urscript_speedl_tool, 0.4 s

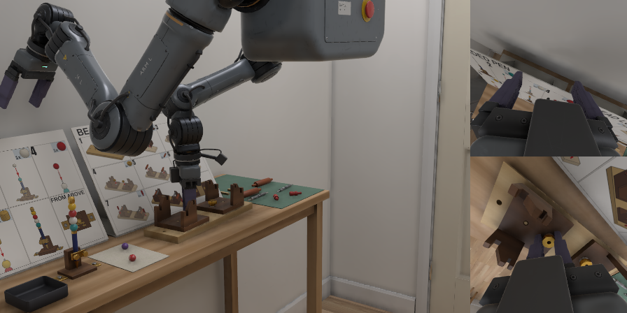R -128 419 1389, 0 100 0, -24 0 97, 23. L -506 119 1301, -51 85 13, 38 8 92, 94. Base. Camera 464, 0 20 98, 100 2 0

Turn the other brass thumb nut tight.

speedl(in_tool([0.000, 0.000, 0.000, 0.00, 0.00, 0.02]), a=5) # right
rq_move(152) # right
speedl(in_tool([0.000, 0.000, 0.000, 0.00, 0.00, 0.00]), a=5) # left
rq_move(0) # left
set_base([0.000, 0.000, 0.000])
